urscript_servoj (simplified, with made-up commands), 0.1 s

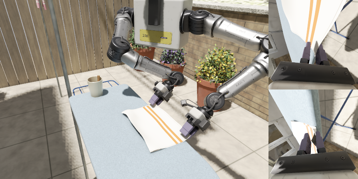R joints 74 -22 -121 90 52 -108 63, 352 131 902, 63 -39 -67, -57 36 -74, 18. L joints 69 72 -109 108 24 -12 142, 491 352 901, 63 -39 -67, -56 36 -74, 18. Torso joints 409. Base. Camera 1119 500 1444, -74 -47 -48, -53 85 -2
right: servoj([1.2989, -0.3811, -2.1183, 1.5727, 0.9099, -1.8901, 1.0966])
right: rq_move(207)
left: servoj([1.2049, 1.2587, -1.8960, 1.8910, 0.4240, -0.2170, 2.4704])
left: rq_move(207)
set_torso([0.409])
set_base([0.000, 0.000, 0.0000])

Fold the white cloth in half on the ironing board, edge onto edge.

right: servoj([1.2954, -0.3834, -2.1207, 1.5676, 0.9079, -1.8873, 1.0959])
left: servoj([1.1950, 1.2560, -1.8882, 1.8851, 0.4169, -0.2139, 2.4744])
set_base([0.000, 0.000, -0.0001])
